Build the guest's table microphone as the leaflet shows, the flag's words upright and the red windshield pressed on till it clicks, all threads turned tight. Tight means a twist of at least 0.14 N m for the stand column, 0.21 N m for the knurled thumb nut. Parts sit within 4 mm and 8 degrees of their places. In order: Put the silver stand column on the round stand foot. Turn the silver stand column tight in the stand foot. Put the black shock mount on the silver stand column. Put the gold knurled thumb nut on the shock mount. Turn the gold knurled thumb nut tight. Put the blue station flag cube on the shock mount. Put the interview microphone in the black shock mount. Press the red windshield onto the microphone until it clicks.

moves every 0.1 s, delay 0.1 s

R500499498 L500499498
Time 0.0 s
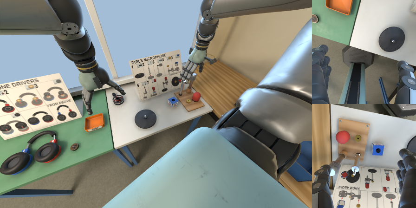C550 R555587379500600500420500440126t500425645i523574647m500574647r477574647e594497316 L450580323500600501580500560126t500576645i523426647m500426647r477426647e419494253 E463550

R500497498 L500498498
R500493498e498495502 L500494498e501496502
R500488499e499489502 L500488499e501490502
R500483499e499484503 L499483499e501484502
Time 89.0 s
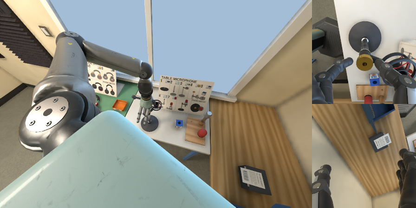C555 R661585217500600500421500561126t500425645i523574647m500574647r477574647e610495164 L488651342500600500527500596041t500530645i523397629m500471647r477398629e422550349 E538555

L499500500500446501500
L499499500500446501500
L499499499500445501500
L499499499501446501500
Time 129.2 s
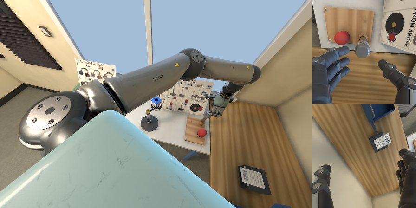C555 R660585217500600500421500561126t500425645i523574647m500574647r477574647e609495163 L596645339500600500527500596055t500537645i523464647m500464646r477464647e526551323 E538555

hold
L498499498
L497499498
hold
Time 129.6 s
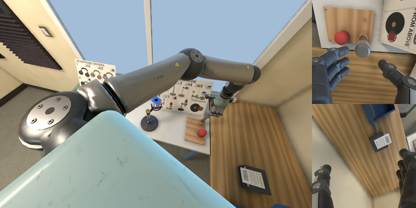C555 R660586217499600500421500561126t500425645i523574647m500574647r477574647e609495164 L596645339500600500527500596055t500537645i523464647m500464646r477464647e526551323 E538555

hold
hold
L498500499
L496506498
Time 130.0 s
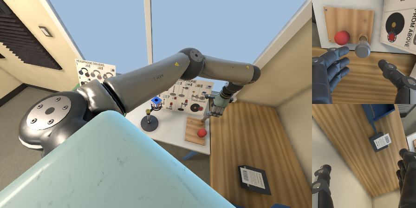C555 R660585217500600500421500561126t500425645i523574647m500574647r477574647e609495163 L596645339500600500527500596055t500537645i523464647m500464646r477464647e526551323 E538555

L495513498t500499500i500502500m500502500r500502500
L494517499500501500500t500498500m500501500r500501500
L494518498t500491499i500505499m500504499r500505499
L496518498t500499500i500501500m500501500r500501500
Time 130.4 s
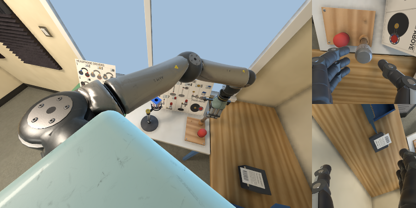C555 R660586217500600500421500561126t500425645i523574647m500574647r477574647e609495164 L595651339500600500528500596053t500536645i523465647m500465646r477465647e526554323 E538555

L497517499t500493499i500504500m500505500r500505500
L498516499t500502501i500500501m500500501r500500501
L498513500r500499500
L498507499i500499500r500498500
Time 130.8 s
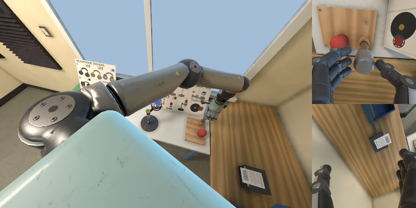C555 R660586217500600500421500561126t500425645i523574647m500574647r477574647e609495163 L594659338500600500528500596047t500532644i523467647m500468647r477468647e527559321 E538555

Lt500502500m500499500
hold
L497499500t500498500i500502500m500502500r500502500
Lt500495500i500505500m500505500r500505500
Li500505500m500505500
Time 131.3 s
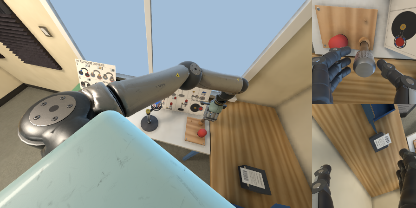C555 R660586217500600500421500561126t500425645i523574647m500574647r477574647e609495163 L595660339500600500528500596050t500534645i523467647m500467647r477467647e527560321 E538555

Lt500495500i500505500m500506500r500505500
Lt500495500i500506500m500506500r500505500
Lt500495500i500506500m500506500r500505500
Lt500499500i500506500m500501500r500505500
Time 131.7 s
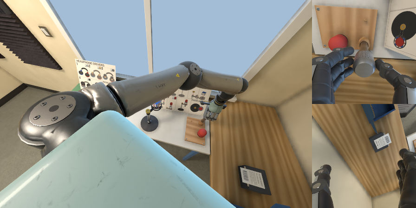C555 R660586217500600500421500561126t500425645i523574647m500574647r477574647e609495164 L595660339500600500528500596038t500529645i523473647m500473647r477473647e527560321 E538555

Li500506500r500505500
Li500506500r500505500
Li500506500r500505500
Li500506500r500505500
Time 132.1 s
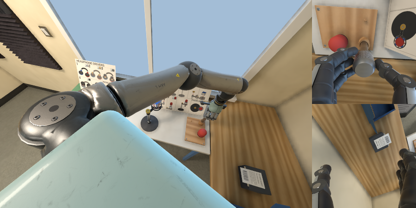C555 R660586217500600500421500561126t500425645i523574647m500574647r477574647e609495164 L595660339500600500528500596038t500529645i523481647m500473647r477478647e527560321 E538555

Li500506500r500505500
Li500506500r500505500
Li500506500r500505500
Li500506500r500505500
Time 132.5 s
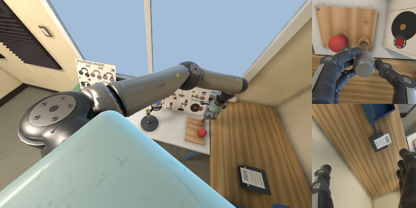C555 R660586217500600500421500561126t500425645i523574647m500574647r477574647e609495164 L595660339500600500528500596038t500529645i523487647m500473647r477484647e527560321 E538555

Li500507500r500501500
Li500503499m500502500r500501500
Lt500490497i500505497m500506498r500505498
Lt500482494i500509495m500509497r500509496
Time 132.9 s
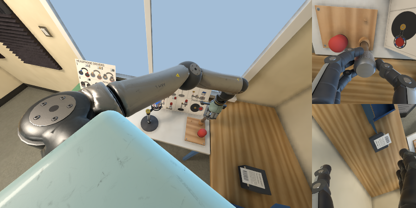C555 R660586217500600500421500561126t500425645i523574647m500574647r477574647e609495164 L595660339500600500528500596038t500530645i523491648m500474647r477486647e527560321 E538555

Lt500480493i500510495m500510497r500510496
Lt500480494
hold
Lm500511498
Lm500511497
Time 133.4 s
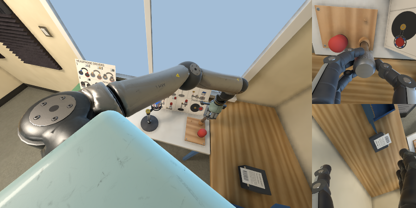C555 R660586217500600500421500561126t500425645i523574647m500574647r477574647e609495163 L594660339500600500528500596034t500527645i523491647m500475647r477488646e527561321 E538555

Lt500480494i500510496
Lt500480493r500510496
Lt500479493m500512497
Li500511495
L497498500
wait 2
L497498499
hold
L497493499
L497483499
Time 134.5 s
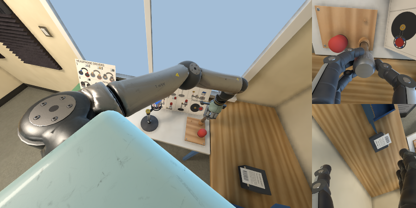C555 R660586217500600500421500561126t500425645i523574647m500574647r477574647e609495163 L594660339500600500528500596034t500527645i523492647m500475647r477488646e527560321 E538555

L497469499
L497455500
L491446501
L481444503e482457518
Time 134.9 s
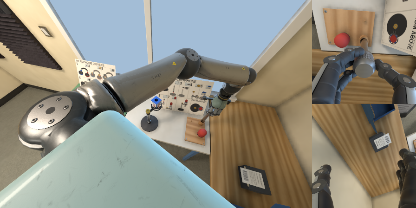C555 R660586217499600500421500561126t500425645i523574647m500574647r477574647e609495163 L594645339500600501528499596034t500527645i523492647m500475647r477488646e524552325 E538555

L470447505e474450521
L458453507e463454525
L450459509e455459525
L445466510498499501500i500510496m500513496e453465521
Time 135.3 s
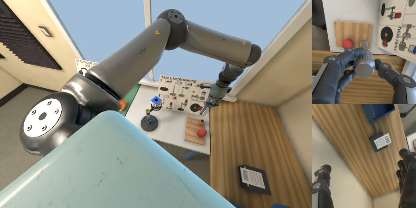C555 R660585217499600500421499561126t500425645i523574647m500574647r477574647e609495163 L580623342501600501528499596034t500527645i523492647m500475647r477488646e510532337 E538555

L442470510e449473520
L442474510e448479517
L441474511e446474510
L441475510e446476506
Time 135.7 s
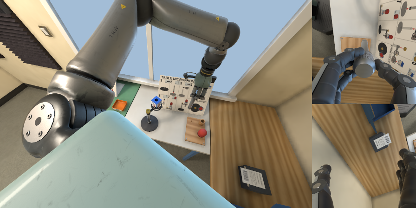C555 R660585217499600500421500561126t500425645i523574647m500574647r477574647e609495163 L556611346500600501527499596034t500527645i523492647m500475647r477488646e487518346 E538555

L440474510e443482504
L441475511e444489502
L441476511499500500500e444490498
L442477511e446486491
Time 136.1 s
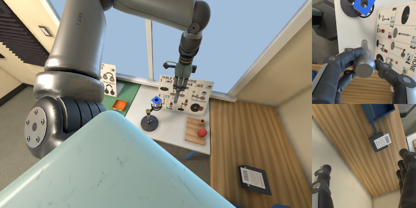C555 R661585217499600500421499561126t500425645i523574647m500574647r477574647e609495163 L531600351501600501527499596034t500527645i523492647m500475647r477488646e461510348 E538555

L444480511e449491489
L447485509e453501491
L457494508e463507494
L473505505e480509499
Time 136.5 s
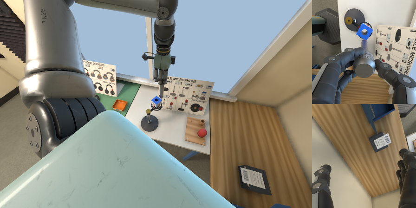C555 R661585217499600500421500561126t500425645i523574647m500574647r477574647e610495164 L508593356501600500527499596034t500527645i523492647m500475647r477488646e437508344 E538555

L486509503e492506501
hold
hold
hold
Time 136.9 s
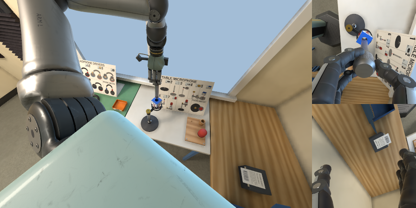C555 R661585217500600500421500561126t500425645i523574647m500574647r477574647e610495163 L503595357500600500527500596034t500527645i523492647m500475647r477488646e431510343 E538555

hold
hold
hold
L499500500
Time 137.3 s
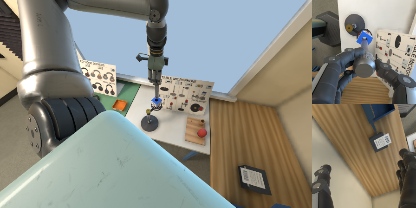C555 R661585217500600500421500561126t500425645i523574647m500574647r477574647e610495164 L503595357500600500527500596034t500527645i523492647m500475647r477488646e431510343 E538555

L500500499
hold
hold
hold
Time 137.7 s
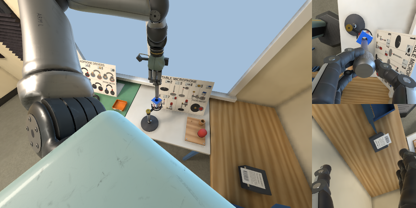C555 R661585217500600500421500561126t500425645i523574647m500574647r477574647e610495163 L503596357500600500527500596034t500527645i523492647m500475647r477488646e431510343 E538555

L498506500
L497514500
L498518500
L499518500i500509497
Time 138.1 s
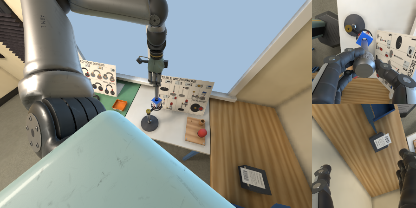C555 R661585217500600500421500561126t500425645i523574647m500574647r477574647e610495164 L503600357500600500527500596034t500527645i523492647m500475647r477488646e431512344 E538555

L499518499
L498518498
L498517498
L498518499
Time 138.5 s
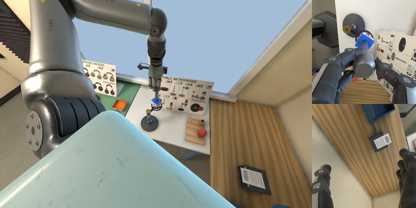C555 R661585217500600500421500561126t500425645i523574647m500574647r477574647e610495163 L503608357500600500527500596034t500527645i523491647m500475647r477488646e432516346 E538555

L499518499
L499517500e506504503
L499517500
L499517499e504512505
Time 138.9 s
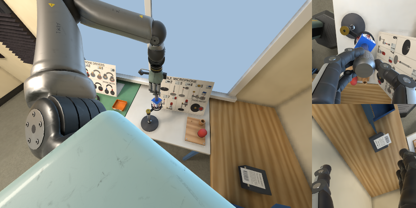C555 R661585217500600500421500561126t500425645i523574647m500574647r477574647e610495163 L503617357500600500527500596034t500527645i523491647m500475647r477488646e433519348 E538555

L499518498e502517507
L499518499e503515506
L499518500
L499517499e503514505
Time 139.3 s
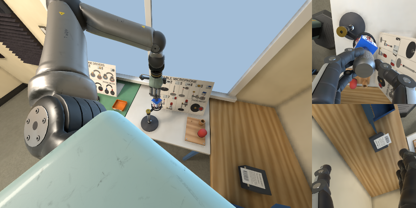C555 R661585217500600500421500561126t500425645i523574647m500574647r477574647e610495163 L503625357500600500527500596034t500527645i523491647m500475647r477488646e434524350 E538555

L499516499e502516505
L498515499
L498509499
hold
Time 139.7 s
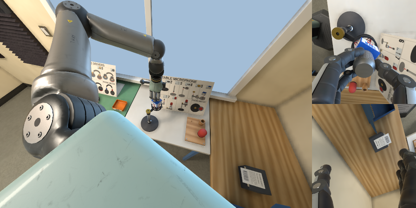C555 R661586217500600500421500561126t500425645i523574647m500574647r477574647e610495163 L502633357500600500527500596034t500527645i523491647m500475647r477488646e435530352 E538555

hold
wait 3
L500499499
hold
hold
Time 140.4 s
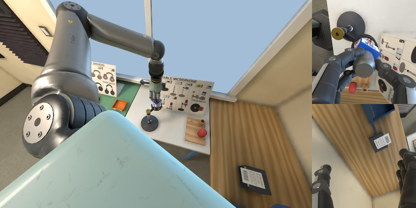C555 R661585217500600500421500561126t500425645i523574647m500574647r477574647e610495163 L503633357500600500527500596034t500527645i523491647m500475647r477488646e435531352 E538555

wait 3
L499501499
L499502499
L499502500
L499501500
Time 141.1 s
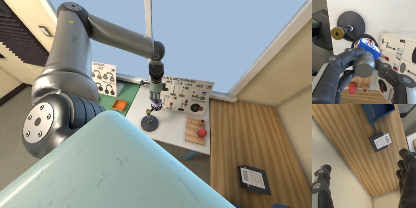C555 R661585217500600500421500561126t500425645i523574647m500574647r477574647e610495163 L503634357500600500527500596034t500527645i523491647m500475647r477488646e435531352 E538555

L499502499
L499502499
L499499499
hold
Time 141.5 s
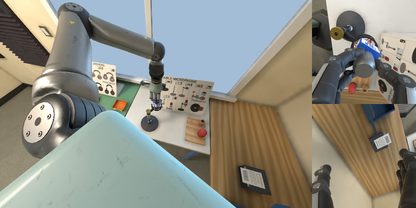C555 R661586217500600500421500561126t500425645i523574647m500574647r477574647e610495164 L503634357500600500527500596034t500527645i523492647m500475647r477488646e436532352 E538555

L499499500
hold
hold
hold
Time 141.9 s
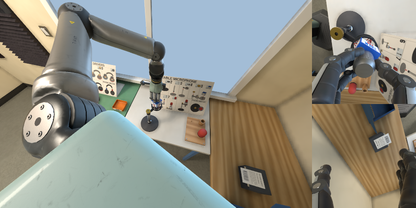C555 R661585217500600500421500561126t500425645i523574647m500574647r477574647e610495163 L503634357500600500527500596034t500527645i523492647m500475647r477488646e436531352 E538555

Lt500485495i500506497m500510497r500507497
L499500499t500496499i500502499m500503499r500502499
Lt500501500i500499500m500499500r500499500
hold
Li500499500m500499500r500499500
Lt500501500i500499500m500499500r500499500
Lt500503500i500496500m500497500r500496500
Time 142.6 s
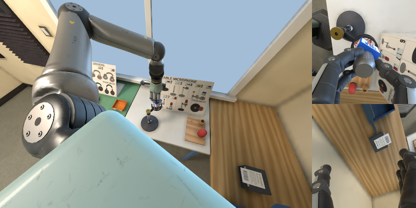C555 R661585217500600500421500561126t500425645i523574647m500574647r477574647e610495164 L503634357500600500527500596038t500529645i523490647m500473647r477486646e436532352 E538555

Lt500508500i500490500m500493500r500489500
Lt500511500i500484499m500491500r500481500
Li500480499m500492500r500481500
Lt500505500i500484499r500489500
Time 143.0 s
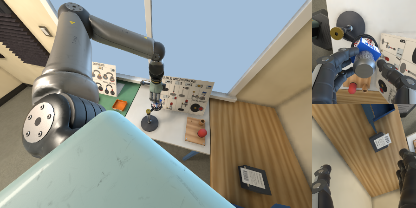C555 R661585217500600500421500561126t500425645i523574647m500574647r477574647e610495164 L503634357500600500527500596053t500537645i523479647m500466647r477473647e436532352 E538555

Lt500501500i500490500m500499500
L499497500t500502500i500493500m500498500r500497500
L499488500t500505500i500492500m500495500r500494500
L501478498t500509500i500490500m500491500r500491500
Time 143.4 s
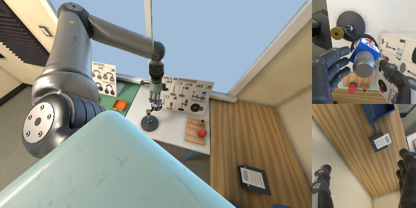C555 R661585217500600500421500561126t500425645i523574647m500574647r477574647e610495163 L503633357500600500527500596059t500540645i523465646m500463647r477465647e436531352 E538555

L510470493t500507500m500493500r500492500
L523471488500501500500t500504500m500497500
L538491482500506501500t500501500
L549513477500511501500t500499500e558497508
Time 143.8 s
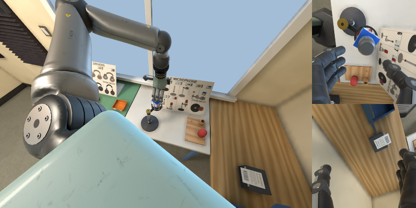C555 R661585217500600500421500561126t500425645i523574647m500574647r477574647e610495164 L511622354501600500529499596073t500546645i523457646m500456647r477457647e439526352 E538555

L552526476500511500500e562505506
L550531476500509499500e562511502
L549533476500508499500
L547532477500508499500
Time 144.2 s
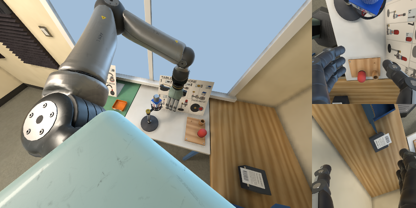C555 R661586217499600500421500561126t500425645i523574647m500574647r477574647e609495163 L533635343499600500543500590072t500546645i523456646m500456647r477456647e464528354 E538555

L547532476500509499500
L548532477500509499500
L549533477500508499500e556524480
L548532478501508499500e555523474
